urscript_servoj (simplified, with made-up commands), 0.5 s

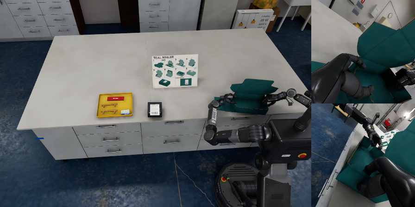R joints 59 45 -61 97 -81 57 134, 464 -102 50, 5 21 -98, 13 97 21, 6, tips 15 33 124, 22 53 125, 7 54 124, -10 45 58, -21 40 54. L joints 26 39 -22 87 114 -47 8, 513 151 76, -13 -96 -23, -99 14 -3, 56, tips 22 -15 124, 24 -82 125, 14 -90 125, -10 -41 63, -21 -40 57. Torso joints 273. Base. Camera -690 865 1466, 65 -2 -76, -3 -100 0
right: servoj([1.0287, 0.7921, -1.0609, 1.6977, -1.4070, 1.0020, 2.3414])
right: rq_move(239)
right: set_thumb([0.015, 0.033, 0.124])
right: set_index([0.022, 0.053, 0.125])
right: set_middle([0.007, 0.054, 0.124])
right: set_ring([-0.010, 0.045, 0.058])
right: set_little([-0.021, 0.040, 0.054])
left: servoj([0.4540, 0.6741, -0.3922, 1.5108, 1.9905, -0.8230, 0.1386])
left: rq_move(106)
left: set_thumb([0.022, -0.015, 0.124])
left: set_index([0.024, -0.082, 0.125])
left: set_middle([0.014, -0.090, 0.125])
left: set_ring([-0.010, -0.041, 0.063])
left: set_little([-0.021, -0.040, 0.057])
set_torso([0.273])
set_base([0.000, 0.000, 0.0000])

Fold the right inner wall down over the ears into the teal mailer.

right: servoj([1.0381, 0.7986, -1.0597, 1.7034, -1.3927, 1.0242, 2.3652])
right: rq_move(233)
right: set_thumb([0.015, 0.032, 0.124])
right: set_index([0.022, 0.054, 0.125])
right: set_middle([0.007, 0.055, 0.124])
right: set_little([-0.021, 0.040, 0.053])
left: servoj([0.4441, 0.6771, -0.4076, 1.5057, 1.9787, -0.8247, 0.1548])
left: rq_move(96)
left: set_thumb([0.015, -0.010, 0.124])
left: set_index([0.023, -0.084, 0.125])
left: set_middle([0.006, -0.085, 0.125])
left: set_ring([-0.010, -0.040, 0.065])
left: set_little([-0.021, -0.039, 0.058])
set_torso([0.272])
set_base([0.000, 0.000, 0.0002])
